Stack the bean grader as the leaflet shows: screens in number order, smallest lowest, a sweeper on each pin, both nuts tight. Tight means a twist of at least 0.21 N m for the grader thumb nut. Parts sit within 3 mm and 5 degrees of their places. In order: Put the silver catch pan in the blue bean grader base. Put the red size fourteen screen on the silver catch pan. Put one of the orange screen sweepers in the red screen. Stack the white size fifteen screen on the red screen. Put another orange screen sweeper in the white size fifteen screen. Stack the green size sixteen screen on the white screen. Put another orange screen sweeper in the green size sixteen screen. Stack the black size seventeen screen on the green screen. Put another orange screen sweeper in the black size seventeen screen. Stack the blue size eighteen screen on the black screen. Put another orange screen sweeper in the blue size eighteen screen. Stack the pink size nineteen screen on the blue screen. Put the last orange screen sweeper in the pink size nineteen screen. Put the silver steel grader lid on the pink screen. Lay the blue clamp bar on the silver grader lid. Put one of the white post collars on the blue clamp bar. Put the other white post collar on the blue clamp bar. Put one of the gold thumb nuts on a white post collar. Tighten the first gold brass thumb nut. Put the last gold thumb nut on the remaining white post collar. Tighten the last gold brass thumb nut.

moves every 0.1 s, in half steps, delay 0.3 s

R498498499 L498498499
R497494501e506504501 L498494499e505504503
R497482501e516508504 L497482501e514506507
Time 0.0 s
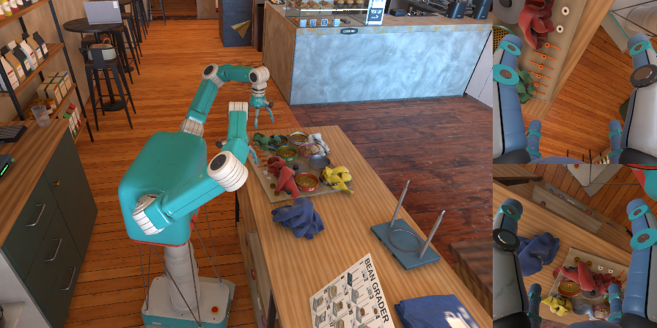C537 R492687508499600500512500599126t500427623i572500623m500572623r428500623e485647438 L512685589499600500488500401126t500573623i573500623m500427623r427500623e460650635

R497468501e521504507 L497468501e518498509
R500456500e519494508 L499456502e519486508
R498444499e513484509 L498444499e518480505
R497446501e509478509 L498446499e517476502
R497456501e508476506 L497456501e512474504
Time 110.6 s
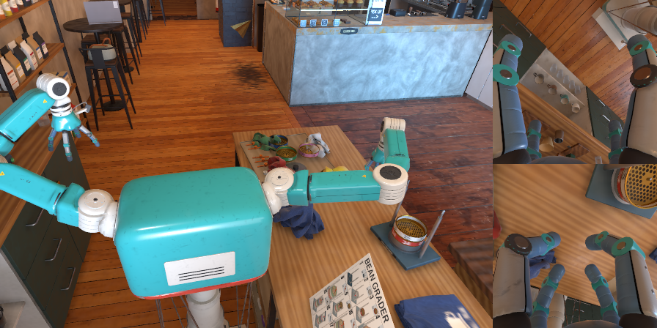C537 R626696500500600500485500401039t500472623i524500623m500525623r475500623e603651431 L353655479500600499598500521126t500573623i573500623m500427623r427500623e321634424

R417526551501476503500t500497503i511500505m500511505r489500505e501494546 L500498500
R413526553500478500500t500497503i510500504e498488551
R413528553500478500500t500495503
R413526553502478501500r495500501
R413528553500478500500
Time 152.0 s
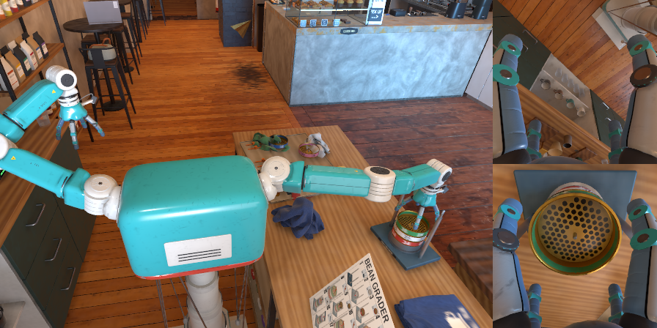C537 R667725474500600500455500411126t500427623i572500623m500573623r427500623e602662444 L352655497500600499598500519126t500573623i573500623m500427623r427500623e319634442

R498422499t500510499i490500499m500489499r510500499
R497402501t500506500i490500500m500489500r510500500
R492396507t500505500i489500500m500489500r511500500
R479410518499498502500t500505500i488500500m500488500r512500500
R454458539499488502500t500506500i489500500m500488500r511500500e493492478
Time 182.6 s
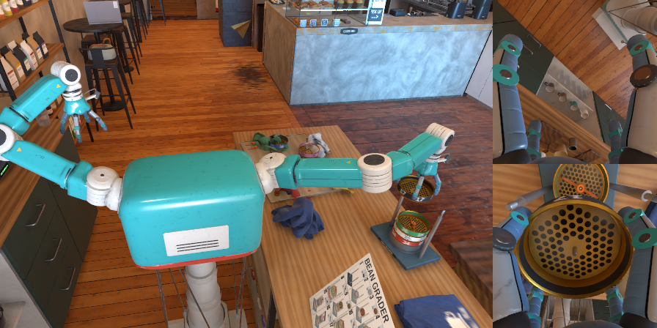C537 R656689472500600500453500412112t500437624i563500624m500563624r437500624e593646437 L351655507500600499598500518126t500573623i573500623m500427623r427500623e317634453

hold
hold
R510514503
R521534507
R536560512
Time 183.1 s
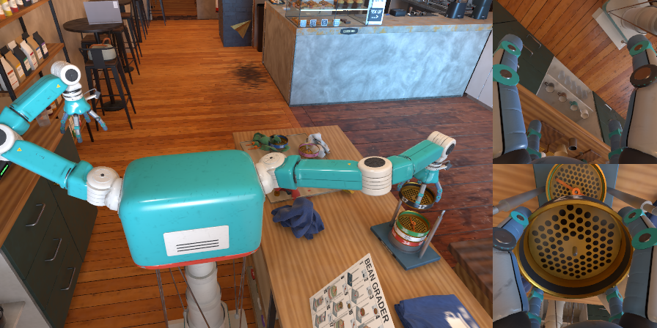C537 R657695471500600500455500411112t500437624i563500624m500563624r437500624e594647436 L351655507500600499598500518126t500573623i573500623m500427623r427500623e317634453

R544580514
R537590511e519546546
R524590506501502498500e516550533
R511572501e509538518 L499498497
R503546499e503524506
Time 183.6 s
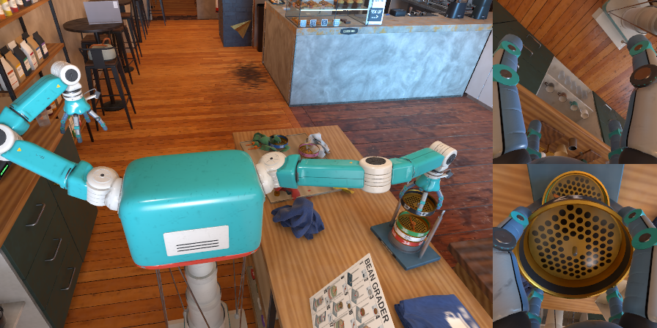C537 R664708473500600500455500411112t500437624i563500624m500563624r437500624e598652444 L351655507500600499598500518126t500573623i573500623m500427623r427500623e317634453

R500526500
R500516500
R500512500
R500510500
R499506497
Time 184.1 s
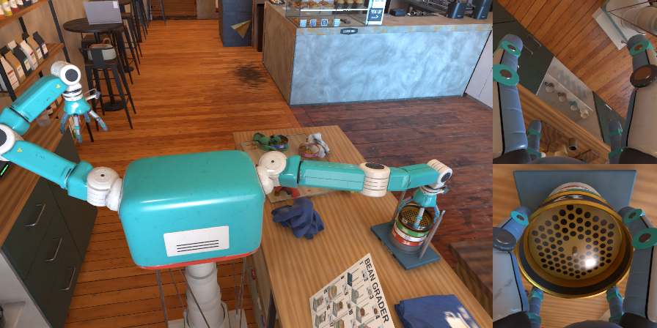C537 R667726474500600500454500411112t500437624i563500624m500563624r437500624e600662449 L351655507500600499598500518126t500573623i573500623m500427623r427500623e317634453

hold
R501502498
hold
hold
hold
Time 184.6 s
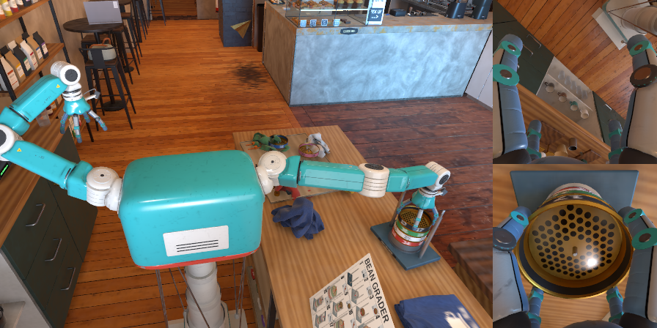C537 R667728474501600500455500411112t500437624i563500624m500563624r437500624e600663450 L350655507500600499598500518126t500573623i573500623m500427623r427500623e317634453

R497500501
R496498503
R499498502502500501500
hold
hold
Ri441499489r559499489
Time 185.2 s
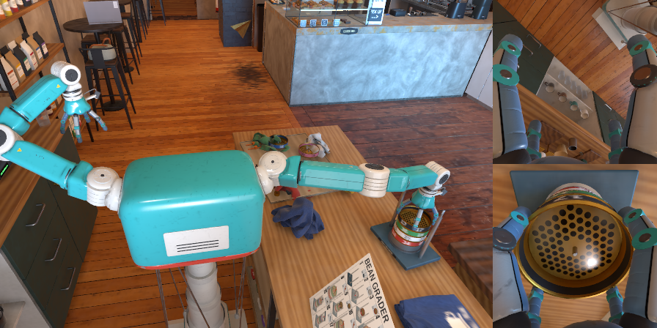C537 R667728474501600499455500411112t500437624i563500624m500563624r437500624e600662450 L351655507500600499598500518126t500573623i573500623m500427623r427500623e317635453

Rt500529501i454499496m500454496r546499496
Rt500510502i484500502m500484502r516500502
Rt500499500i501500500m500501500r499500500
Rt500498500i502500500m500502500r498500500
Rt500497500i503500501m500503501r497500501
Rt500497500i503500501m500503501r497500501
Rt500494499i505500500m500505500r495500500
Ri504500499m500504499r496500499
Rm500503499r497500499
Rm500502499r498500499
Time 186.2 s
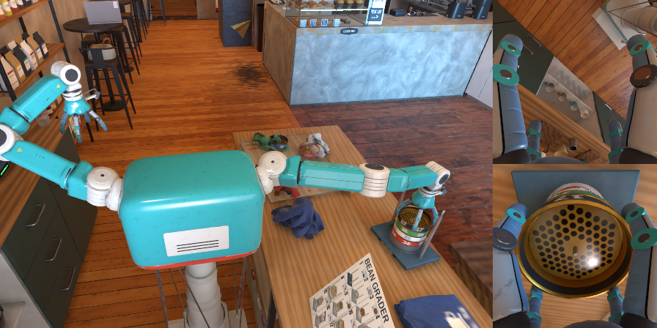C537 R667728474501600500454500411122t500432624i568500624m500568624r433500625e600662450 L351655507500600499598500518126t500573623i573500623m500427623r427500623e317634453

R500494500
R498478499
R498460499i501500500
R500454500r499500500
R500458500
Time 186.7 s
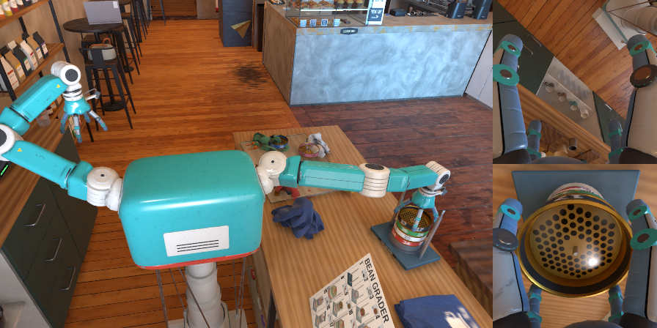C537 R667727474500600500454500411126t500427623i572500623m500572623r428500624e600662450 L351655507500600499598500518126t500573623i573500623m500427623r427500623e317634453

R500474500
R500490500
hold
hold
hold
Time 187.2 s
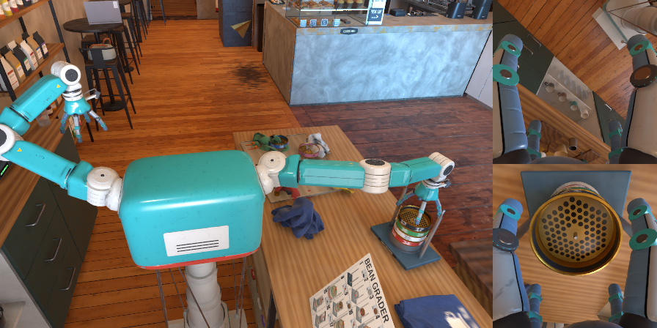C537 R667718474501600500454501411126t500427623i573500623m500572623r427500623e599657449 L351655507500600499598500518126t500573623i573500623m500427623r427500623e317634453

hold
R501500498
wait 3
R498476499t500509500i491500500m500491500r509500500
R498452499t500513500i488500500m500488500r512500500
R501424498t500511500i490500499m500489500r510500499
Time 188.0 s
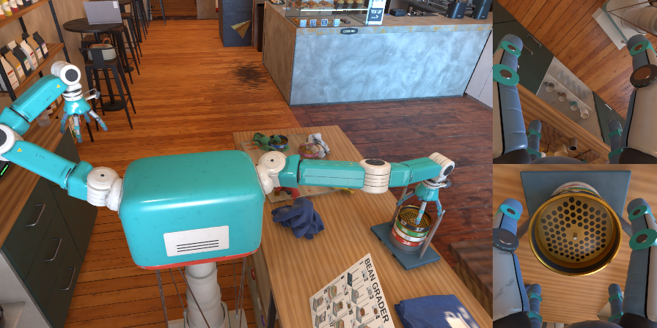C537 R667718474501600500454500411126t500427623i573500623m500572623r427500623e599658449 L351655507500600499598500518126t500573623i573500623m500427623r427500623e317634453

R496406503499498502500t500508500i491500499m500489500r509500499
R479424518499494502500t500506500i490500500m500489500r510500500e495474493
R458454537500488500500t500505500i489500500m500489500r511500500
R439488551500482500500t500505500i488500500m500489500r512500500
R426514563500480500500t500506500i489500500m500489500r511500500
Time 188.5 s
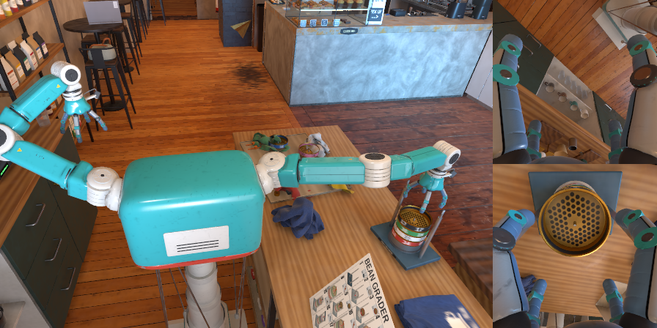C537 R667703474500600500455500411104t500441623i559500623m500559624r440500623e599651450 L351655507500600499598500518126t500573623i573500623m500427623r427500623e317634453

R422526570500478500500t500507500i488500500m500489500r512500500
R420528571499476502500t500497500i488500500m500488500r512500500e498508490
R420528571501476503500i488500500m500488500r512500500e501510498
R422528570502478501500i488500500m500487500r512500500e503506506
R423526568500478500500i487500500m500488500r513500500e505502516
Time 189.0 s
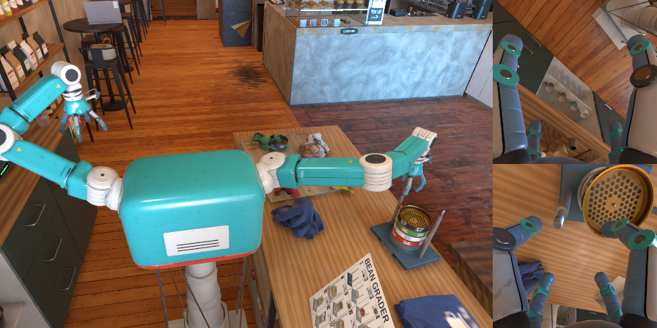C537 R650701489501600500470500405079t500450623i543500623m500542624r457500623e596648441 L351655507500600499598500518126t500573623i573500623m500427623r427500623e317634453

R422526570500478500500t500515499i489500496m500488496r511500496e508502527
R421526569500478500500t500508500i497500500m500496500r503500500
R421526569502476501500t500513499i498500500m500499500r502500500
R423528568502476501500t500512500
R422528570500478500500t500512500
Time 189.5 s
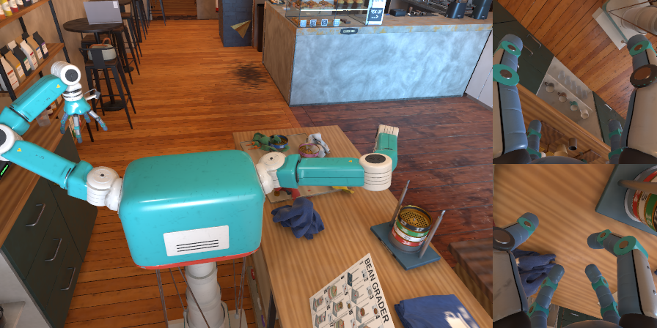C537 R628709509501600499491499400064t500447623i525500623m500524623r475500623e597650445 L351655507500600499598500518126t500573623i573500623m500427623r427500623e317634453

R421526569500476500500t500512500
R418526565501474503500t500512500
R414526556501476503500t500507499i492500498m500492498r508500498
R410526550500478500500t500516493i475500487m500474487r525500487
R406526545501480498500t500503500i499500500m500499500r501500500
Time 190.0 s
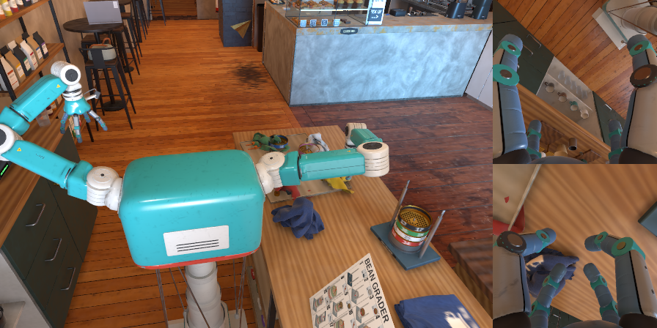C537 R607718529501600500514499401044t500466623i523500623m500523623r477500623e599647459 L351655507500600499598500518126t500573623i573500623m500427623r427500623e317634453

R403526542502480501500t500510496i491500495m500491495r509500495
R402526539502478501500t500496503i514500506m500514506r486500506
R403528537500478500500m500511504
R402528536500478500500t500495503e470494586
R403526537500476500500
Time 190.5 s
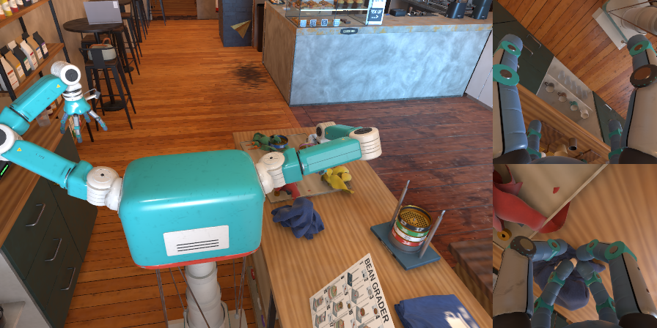C537 R581726543500600500535500406018t500480621i512500619m500512619r488500619e598645479 L351655507500600499598500518126t500573623i573500623m500427623r427500623e317634453

R402524539502476501500
R402526539502476501500
R405522543500476500500
R406520545500478500500
R404516549502478501500
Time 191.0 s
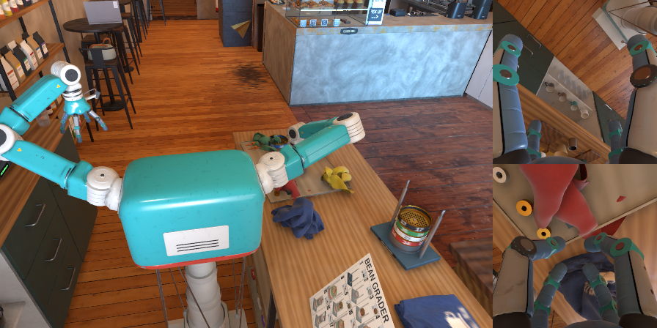C537 R554734554500600500555500416032t500477623i522500623m500523623r478500623e589644502 L350655507500600499598500518126t500573623i573500623m500427623r427500623e317634453

R408514551502478501500
R408512553500478500500e422516567
R408512553500478500500e415518562
R408510553502478501500
R413510549502480501500
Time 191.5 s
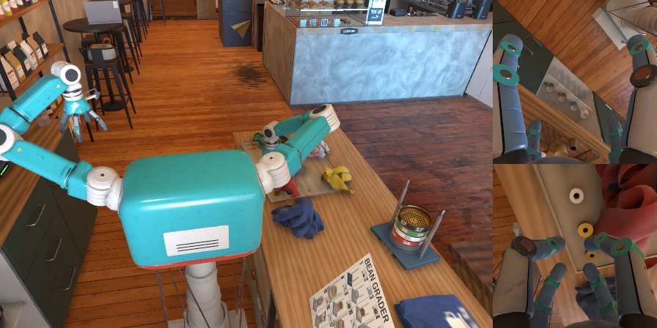C537 R528740568500600500572500431032t500477623i523500623m500523623r477500623e572648525 L351655507500600499598500518126t500573623i573500623m500427623r427500623e317634453

R432508539500484500500
R456504524500488500500
R480500512
hold
hold
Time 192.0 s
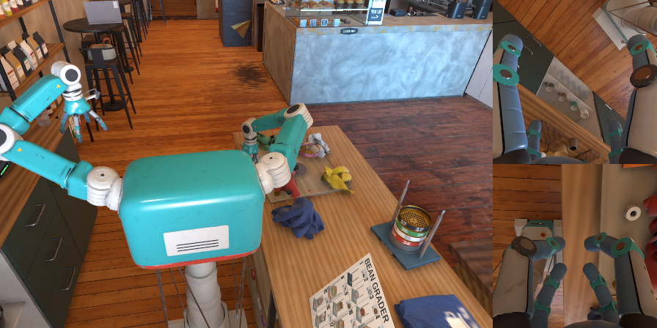C537 R504744582501600499584499446032t500477623i523500623m500523623r477500623e550655539 L350655508500600499598500518126t500573623i573500623m500427623r427500623e317634453

hold
hold
hold
R501496498
hold
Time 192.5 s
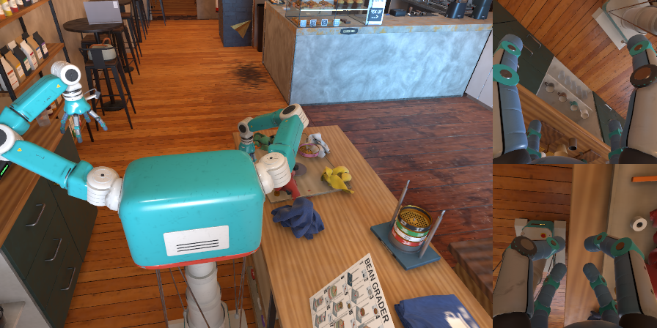C537 R502744584500600500585499448032t500477623i523500623m500523623r477500623e548656540 L351655507500600499598500518126t500573623i573500623m500427623r427500623e317634453

R501496498
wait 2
B504500500
B514500500
B522500500
B522500500
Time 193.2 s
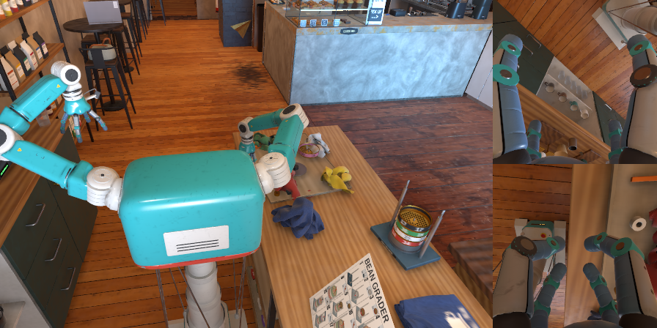C537 R502744584500600500585500448032t500477623i523500623m500523623r477500623e548656539 L351655507500600499598500518126t500573623i573500623m500427623r427500623e317634453

B512500500
hold
R502490488502500501500
hold
R499502506
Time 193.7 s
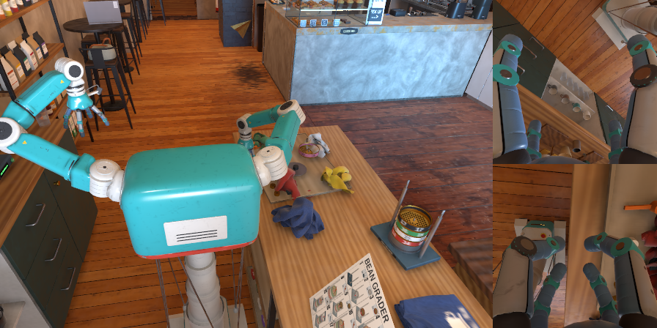C537 R500745593501600499585499448032t500477623i523500623m500523623r477500623e546656548 L349655518501600498598500518126t500573623i573500623m500427623r427500623e315634461

hold
hold
hold
hold
hold
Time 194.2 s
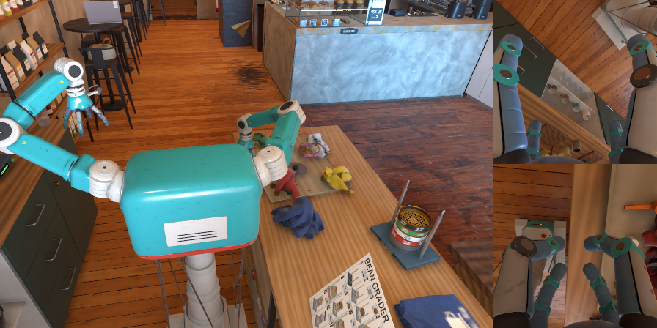C537 R500745593500600500585500448032t500477623i523500623m500523623r477500623e546656548 L349655517500600499598500518126t500573623i573500623m500427623r427500623e315634461

R517502511
R535504523500498500500
R554508540500496500500
R566512551500496500500
R559512543
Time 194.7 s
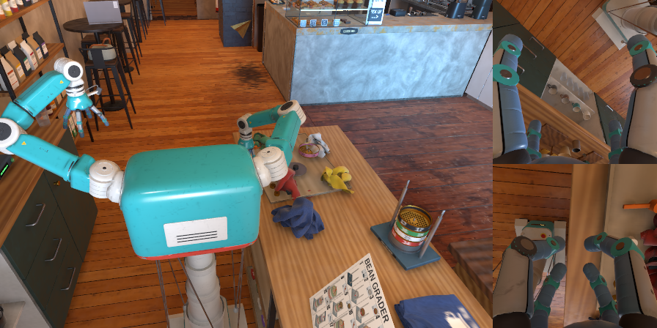C537 R502745593500600500585500448032t500477623i523500623m500523623r477500623e547657548 L349655516500600499598500518126t500573623i573500623m500427623r427500623e315634461

R540506528502498501500
R519500512502498501500
hold
hold
R500498500
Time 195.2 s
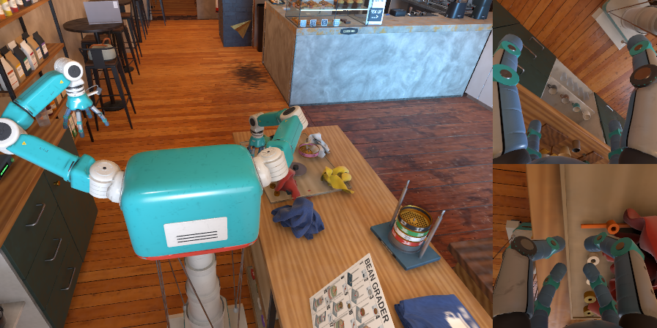C537 R516748604500600500587500450032t500477623i523500623m500523623r477500623e549663548 L349655516500600499598500518126t500573623i573500623m500427623r427500623e315634461

hold
hold
hold
hold
hold
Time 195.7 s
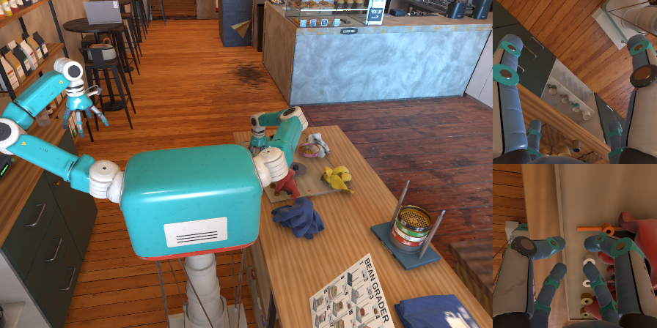C537 R517748605500600500587500450032t500477623i523500623m500523623r477500623e549663548 L349655516500600499598500518126t500573623i573500623m500427623r427500623e315634461

R499498497
hold
hold
hold
R513506505
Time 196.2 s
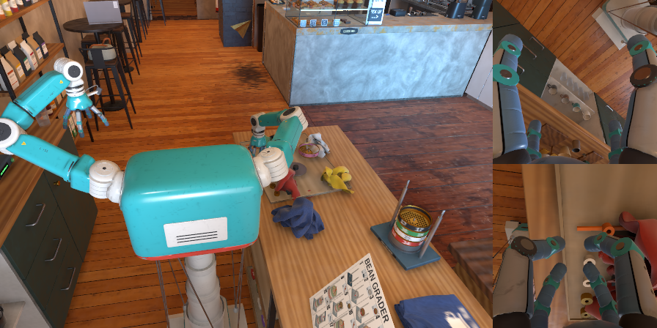C537 R517748605500600500587500450032t500477623i523500623m500523623r477500623e549663548 L349655516500600499598500518126t500573623i573500623m500427623r427500623e315634461

R530516511
R548528516
R559538520
R544548514
R521550507
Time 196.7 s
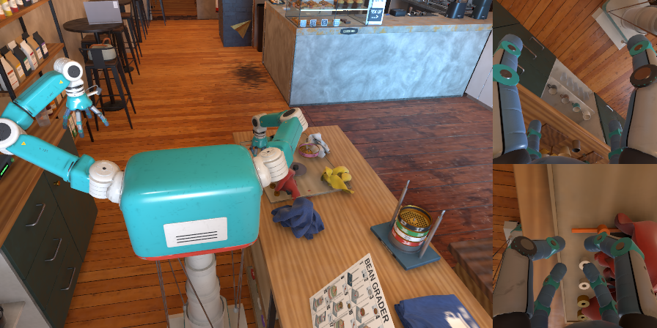C537 R520750606500600500587500450032t500477623i523500623m500523623r477500623e549665548 L349655516500600499598500518126t500573623i573500623m500427623r427500623e315634461

R508538502
R501524498
R501510498
hold
hold
